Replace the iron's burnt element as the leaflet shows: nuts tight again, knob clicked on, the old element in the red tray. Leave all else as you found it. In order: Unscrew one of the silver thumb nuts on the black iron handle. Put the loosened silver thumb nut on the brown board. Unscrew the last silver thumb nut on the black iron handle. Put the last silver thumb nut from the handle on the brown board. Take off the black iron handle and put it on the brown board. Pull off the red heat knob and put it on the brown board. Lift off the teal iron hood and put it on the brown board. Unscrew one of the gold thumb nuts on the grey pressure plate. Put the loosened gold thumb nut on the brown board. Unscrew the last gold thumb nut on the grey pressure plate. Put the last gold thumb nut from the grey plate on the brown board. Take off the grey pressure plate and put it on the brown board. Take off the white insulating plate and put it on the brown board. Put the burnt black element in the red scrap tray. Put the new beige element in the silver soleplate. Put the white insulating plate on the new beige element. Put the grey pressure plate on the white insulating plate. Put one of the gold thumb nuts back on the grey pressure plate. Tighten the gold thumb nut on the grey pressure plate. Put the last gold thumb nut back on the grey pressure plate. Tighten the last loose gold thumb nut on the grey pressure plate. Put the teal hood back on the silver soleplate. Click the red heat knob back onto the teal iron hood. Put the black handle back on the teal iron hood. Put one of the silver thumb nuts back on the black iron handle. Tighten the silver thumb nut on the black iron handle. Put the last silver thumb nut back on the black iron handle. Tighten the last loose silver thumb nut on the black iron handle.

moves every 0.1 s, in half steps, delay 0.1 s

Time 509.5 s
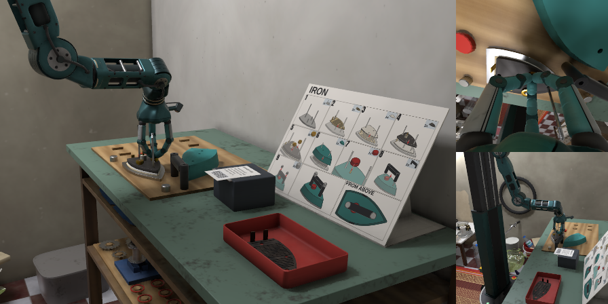C515 R451593594500600500516500401001t500492650i508505650m492505650e402524538

R497522497500600500500t500490505i509505505m492505505
R496514498500576500500t500489505i510505505m491505505
R496504498500548500500t500493503i510506505m490506505
R496500498498500499500t500502499i510506505
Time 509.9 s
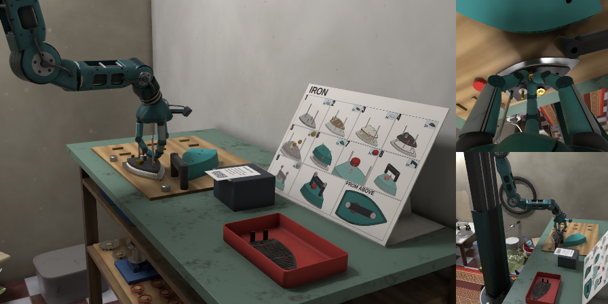C515 R451592594500600500450500413008t500483654i509505651m491505651e394525535

R498504499498452499500t500505498i505503502m492505503
R502504501501420498500i497498498m502499499
R501506498502398501500i495497497m505497498
R503506499502384501500i495497498
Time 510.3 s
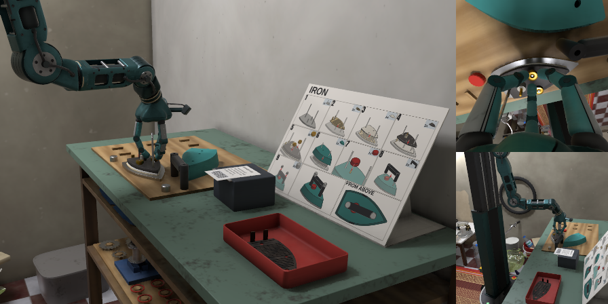C515 R450592594500600499472499404020t500485653i517510655m482510655e396525535

R504504502502376501500m503498498
R503506503500378500500
R502516501500410500500
R498526499500454500500
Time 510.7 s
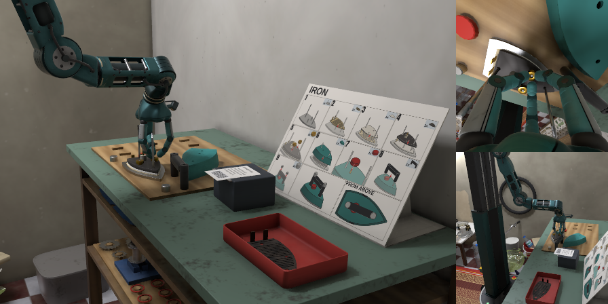C515 R451592594501600500554500416011t500486653i512507653m488507652e407522541

R499526497500524500500m500500501
R501524498498584499500
R500524500497618501500m499501503
R500524500499626502500
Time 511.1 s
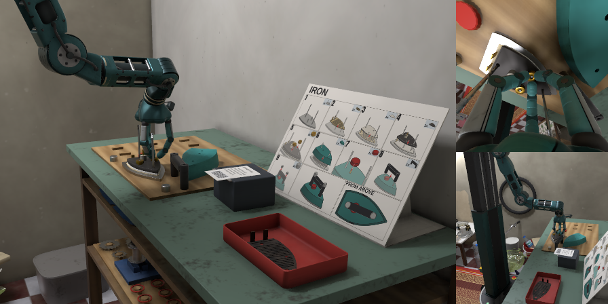C515 R451593593500600500538500408010t500486653i512507653m489506650e403523539

R500522500500618500500m498501504
R500522500501606498500t500500499m497502504
R500520500501588498500
R500510500501562498500m496502504
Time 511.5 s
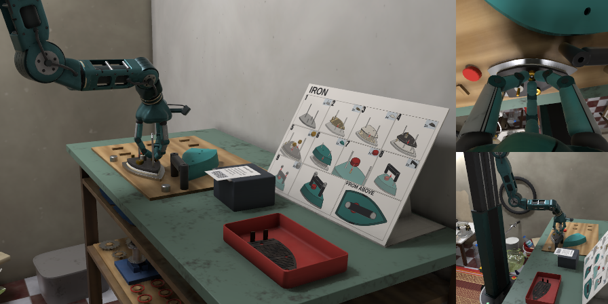C515 R450592594499600499469499405010t500486653i512507653m490506651e396525536

R502502501499526497500m495503504
R502502501499474497500t500500501
R500504500501434498500m495503503
R500504500503408499500m499500500
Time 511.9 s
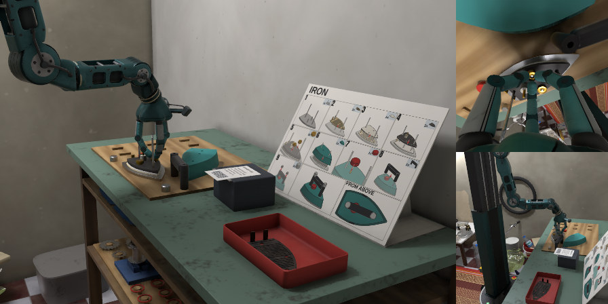C515 R451592594499600499452499412012t500486652i512507653m487507654e394526534

R501504498501390498500m502499498
R504504502501378498500
R504506502500374500500
R504512502501394503500
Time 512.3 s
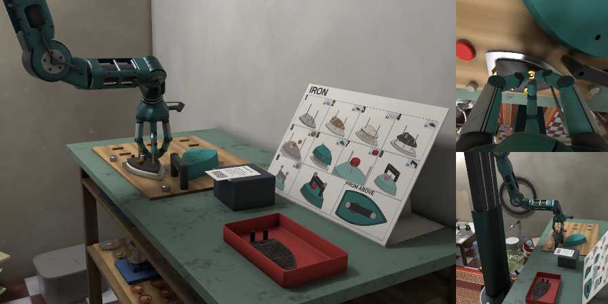C515 R450592593501600499524499403011t500486653i512507653m488507653e402524538

R502522501501430503500
R500524500499488502500
R500522500498556499500
R500522500498606499500
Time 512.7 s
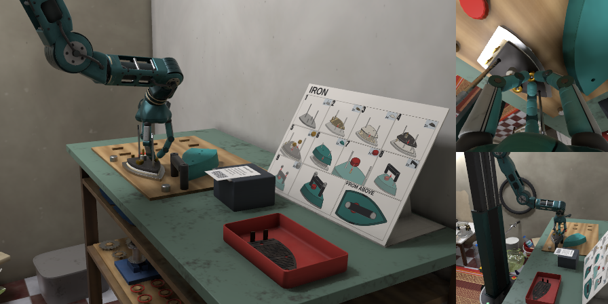C515 R451593594500600501567500426011t500486653i512507652m488507652e410520544

R500522500498626499500t500500499
R498522499500622500500
R498522499500610500500i501500500
R498522499501600498500m501500501
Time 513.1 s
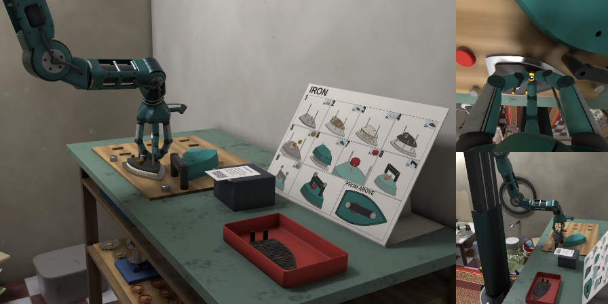C515 R451593594500600500486499401011t500486652i512507652m488507652e397525536

R500512500501578498500
R500502500501548498500
R502498501501524498500
Rt500501501
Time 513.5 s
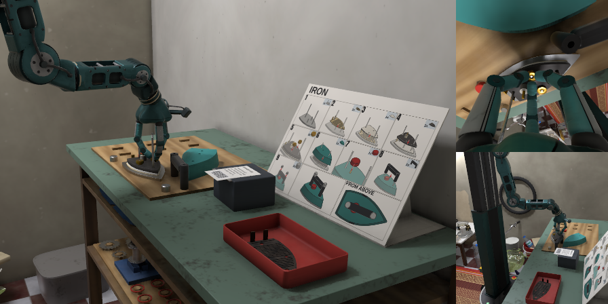C515 R450593593499600500445499417011t500486652i512507652m489507652e394526534

hold
hold
R500504500500466500500
R500506500500430500500
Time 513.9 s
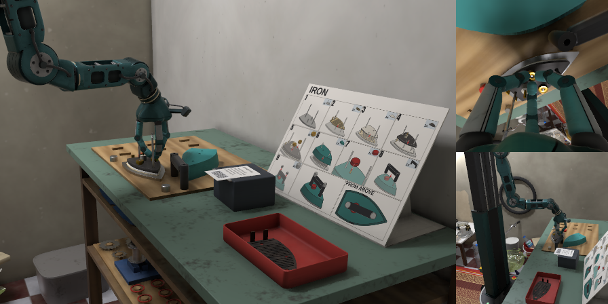C515 R451592593500600500441500419011t500487653i512507652m488507653e393526534

R502506501500408500500
R502508501500394500500
R504506502500380500500
R502506501502374501500
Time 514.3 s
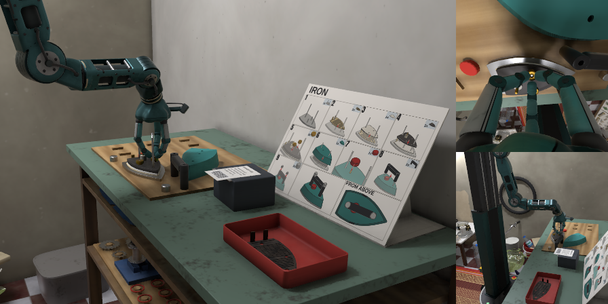C515 R450592593500600499497499400011t500487653i512507652m488507653e398525536

R502508501502386501500
R500518500501422503500
R500526500499474502500
R501524498498544499500t500499499
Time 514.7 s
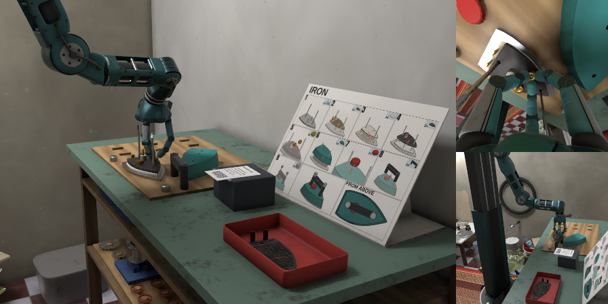C515 R451593594500600501567500426011t500487653i512507652m488507652e410521543

R501522498498598499500
R500522500498624499500m499501501
R499522502500624500500
R500522500501612498500i499500500m498501502
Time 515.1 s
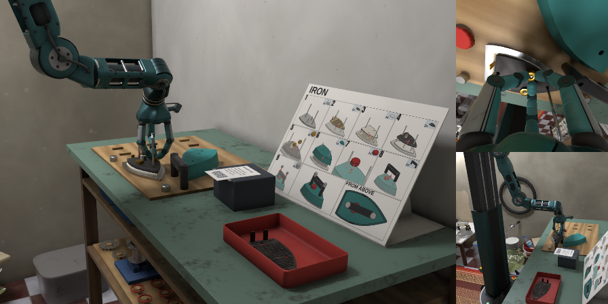C515 R451593593500600499521499402011t500486652i512507652m489506651e402523539

R500520500501602498500t500500501
R501514503501582498500m498501503
R501502503501554498500i499500501
R502498501501510498500
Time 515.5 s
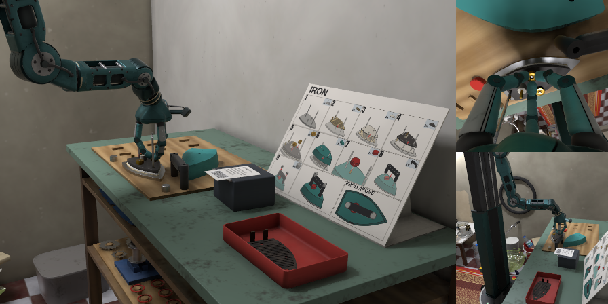C515 R450593593499600500452499412011t500486652i512507652m489506651e394525535

R502500501501460498500
R501504498500424500500m500500499
R500504500500402500500m501499499
R500504500500386500500
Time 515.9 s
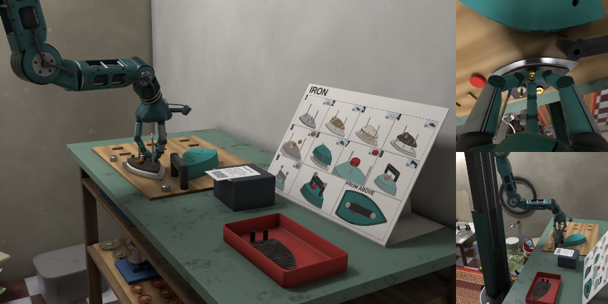C515 R451592593500600499469499405012t500486653i512507653m487507654e395525535

R504506502502376501500
R504506502502376501500
R502514501502404501500
R500524500500444500500
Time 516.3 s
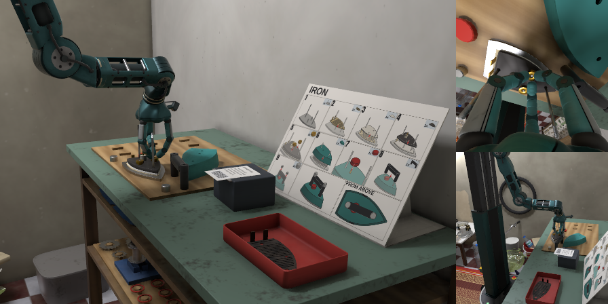C515 R451592594500600500551500414011t500486653i512507653m488507653e406522541

R501524498499510502500
R501524498497574501500i501500500
R499524497497614501500
R498522499498626499500i501501500
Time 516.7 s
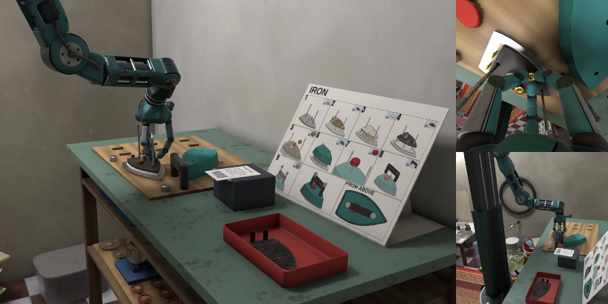C515 R451593594500600500551500414011t500486653i511507653m488507652e408521542

R498522499500620500500t500501499
R498522499501606498500
R500520500501594498500
R500510500501568498500
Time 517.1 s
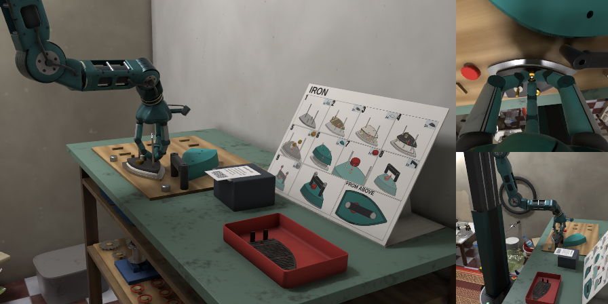C515 R451593594499600500472499404011t500486652i512507652m488507651e396525536

R500500500501536498500m499501502
R500498500501484498500
R502500501501440498500
R502504501500412500500
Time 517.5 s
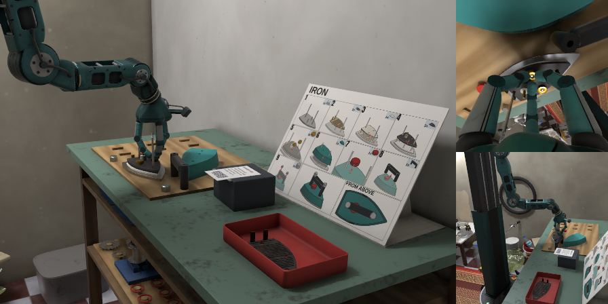C515 R450592594499600500450499414011t500487652i512507653m488507653e394526534

R501506498500394500500m501500499
R502506501501380498500t500500501
R504506502502376501500
R503508503502386501500
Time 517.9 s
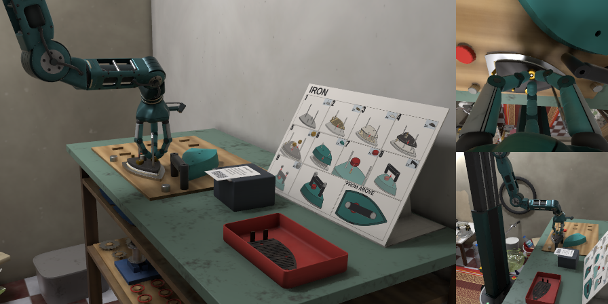C515 R450592593501600499519499402011t500487652i512507653m488507653e401524538

R502518501502422501500
R500526500499472502500
R501522498498544499500
R501522498498598499500i499500500
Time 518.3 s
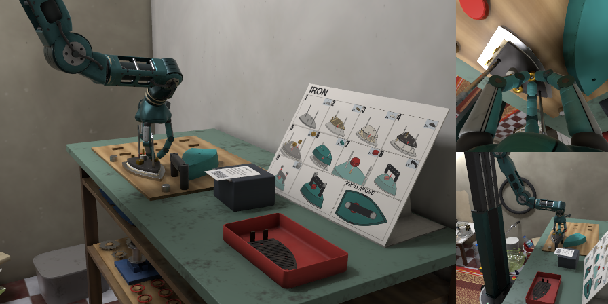C515 R451593594500600501568501427011t500487653i512507652m488507651e410520544

R500522500497624501500t500500499m500500502
R500522500499624502500
R500522500501614498500m499500502
R500522500501602498500
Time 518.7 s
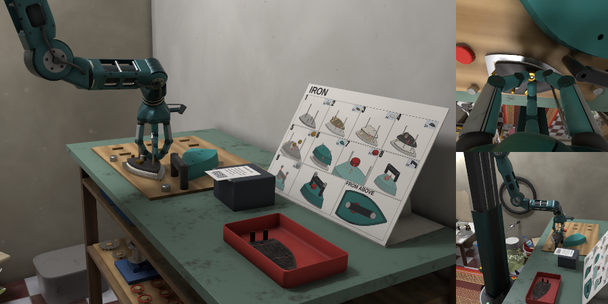C515 R451593594499600499499499400011t500486652i512507652m489507651e400524537

R500514500501582498500m499501503
R500504500501554498500
R500498500499510497500i499499500
R502500501499460497500
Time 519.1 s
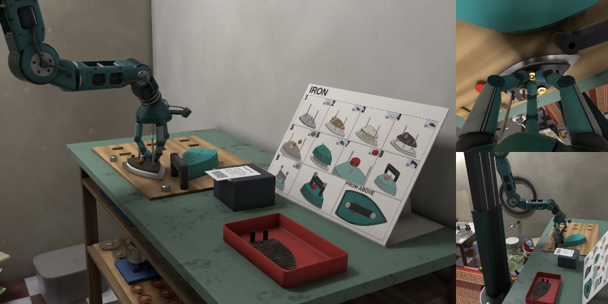C515 R450593593499600500445499416010t500486652i512507653m489506653e394526534

R502502501501424498500m499500500
R500504500502402501500m500500499
R501506498500386500500
R504506502501376498500i501500500m500500499
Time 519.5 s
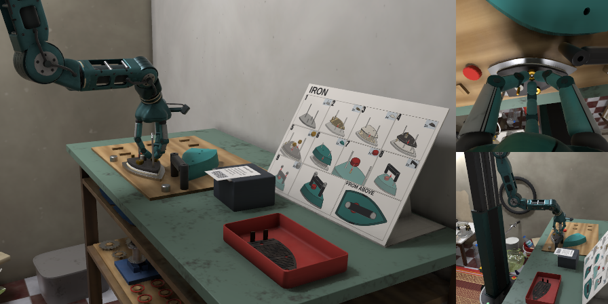C515 R450592593500600499487499401011t500486652i511507653m488507654e397525536

R504506502502374501500
R501514503501404503500
R502524501499444502500
R501524498500510500500
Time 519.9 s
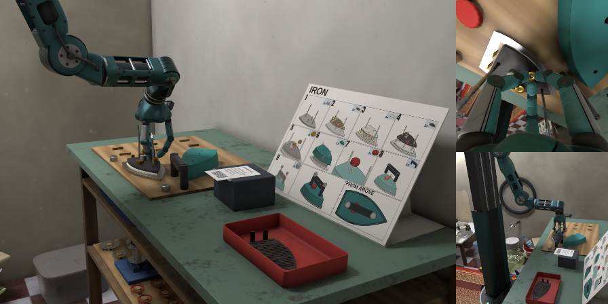C515 R451593594500600500563500423011t500486652i512507653m488507653e409521543

R501522498498574499500
R500522500497614501500
R500522500500624500500
R500520500503592499500t500500501
